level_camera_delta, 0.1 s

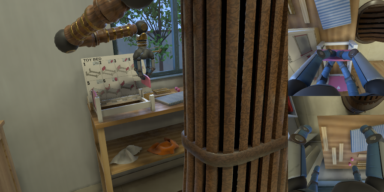R 421 201 1337, 0 100 0, -91 0 42, 195, tips 0 -110 179, 109 0 179, 0 109 179, -109 0 179. L -10 197 1168, 0 100 0, 89 0 -45, 9, tips 0 14 177, 12 2 178, -2 -14 178, -14 -2 177. Base. Camera 1144, -2 26 97, 100 8 0

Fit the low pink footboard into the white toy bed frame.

R500500500t500500500i500500500m500500500r500500500 L492500493500495500491t498484490i482486488m513520486r518513488 B500500500
